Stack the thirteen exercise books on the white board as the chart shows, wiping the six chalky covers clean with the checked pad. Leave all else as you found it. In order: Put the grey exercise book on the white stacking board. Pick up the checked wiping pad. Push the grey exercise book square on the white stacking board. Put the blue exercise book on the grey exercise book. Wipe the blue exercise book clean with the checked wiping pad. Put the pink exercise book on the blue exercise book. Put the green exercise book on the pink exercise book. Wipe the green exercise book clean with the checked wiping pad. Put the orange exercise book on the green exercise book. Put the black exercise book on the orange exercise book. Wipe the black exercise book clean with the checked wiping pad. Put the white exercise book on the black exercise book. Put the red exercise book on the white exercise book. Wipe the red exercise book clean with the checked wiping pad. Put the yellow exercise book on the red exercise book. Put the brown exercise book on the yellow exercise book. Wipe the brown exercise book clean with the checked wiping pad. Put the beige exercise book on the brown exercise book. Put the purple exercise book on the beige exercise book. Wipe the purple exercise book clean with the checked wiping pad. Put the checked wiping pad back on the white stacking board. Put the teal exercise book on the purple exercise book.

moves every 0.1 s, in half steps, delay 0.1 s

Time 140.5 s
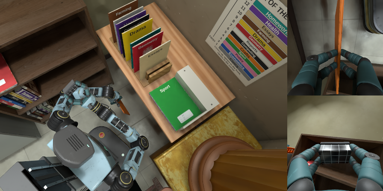C572 R416707325432443546566479572067t519458632i519541632m481541632r481458632e504778256 L461806342515598510418518446000t519516628i519500626m481500627r481516629e382777338

R499444496i498469494m499469494r499531494e503432509 L501442496e496442501
R499442496i498469494m499469494r499531494e503432509 L501442498e496442501
R499442496i498469494m499469494r499531494e503432509 L501442498e496444501
R497446495i498469494m499469494r499531494e503432509 L499444497e494444498
R497446495i498469494m499469494r499531494e506432508 L499446497e494444498
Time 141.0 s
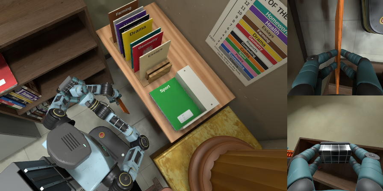C572 R416696325432443546566479572067t519458632i519541632m481541632r481458632e504767256 L461795342515598510418518446000t519516628i519500626m481500627r481516629e382766338

R497446495i498469494m499469494r499531494e506432508 L499446496e494444498
R499446496i498469494m499469494r499531494e505430510 L501444496e494442500
R499448496i498469494m499469494r499531494e508430509 L501446496e494442500
R500454494i498469494m499469494r499531494e510430507 L501452498e492444498
R500460494i498469494m499469494r499531494e512434508 L501460498e490450497
